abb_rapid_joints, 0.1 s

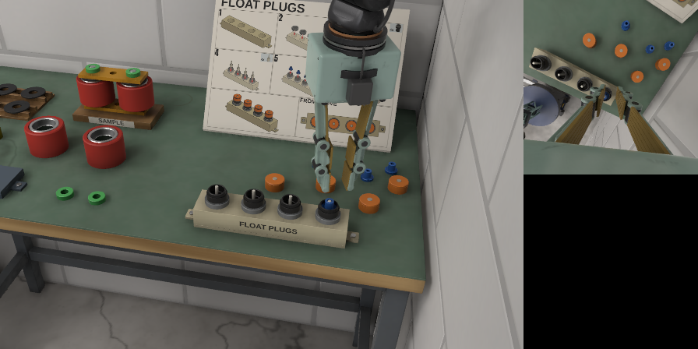R joints 40 47 85 2 46 -60, 715 -567 113, 3 1 -100, 32 -95 0, 29. Torso joints 163. Base. Camera -65 -571 661, 80 14 -58, 18 -98 2
MoveAbsJ [40.1,47.4,85.5,1.7,46.3,-60.2], vmax, fine, tool0;
g_MoveTo 28.8;
Set_torso [163.1];
Set_base [0.0,0.0,0.0];

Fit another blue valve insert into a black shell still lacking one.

MoveAbsJ [39.9,49.9,78.9,3.4,48.9,-52.4], vmax, fine, tool0;
Set_base [-0.1,0.0,0.0];
